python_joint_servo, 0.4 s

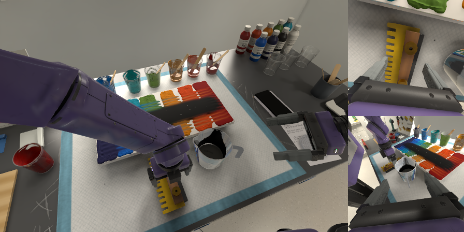R joints 60 123 112 132 144 72 -111, 331 -293 177, 22 85 -47, 97 -25 0, 94. L joints 146 -6 49 124 131 40 83, 304 -12 30, 0 0 -100, 25 -97 0, 94. Torso joints 617. Base. Head -5 52. Camera 125 -7 566, 61 -5 -79, -9 -100 0
right.servo_j([1.054, 2.146, 1.946, 2.305, 2.516, 1.263, -1.931])
right.gripper.move(0.094)
left.servo_j([2.556, -0.109, 0.853, 2.158, 2.292, 0.706, 1.444])
left.gripper.move(0.094)
torso.move(0.617)
base.move(0.000, 0.000, 0.000)
head.move(-0.087, 0.908)

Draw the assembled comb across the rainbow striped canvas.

left.servo_j([2.620, -0.003, 0.905, 2.168, 2.299, 0.847, 1.361])
head.move(-0.085, 0.906)
